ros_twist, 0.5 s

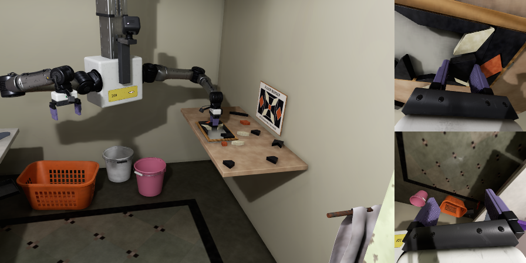R 378 -492 1131, 0 0 -100, 0 -100 0, 94. L 432 472 877, 1 0 -100, -85 53 -1, 44. Base. Camera 1683 -1077 1636, -62 68 -39, 72 69 6

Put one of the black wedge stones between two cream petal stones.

right_twist: {linear: {x: 0.000, y: 0.000, z: 0.000}, angular: {x: 0.00, y: 0.00, z: 0.00}}
right_gripper: {position: 0.094}
left_twist: {linear: {x: -0.001, y: 0.002, z: -0.024}, angular: {x: 0.00, y: 0.01, z: 0.01}}
left_gripper: {position: 0.035}
cmd_vel: {linear: {x: 0.000, y: 0.000}, angular: {z: 0.000}}
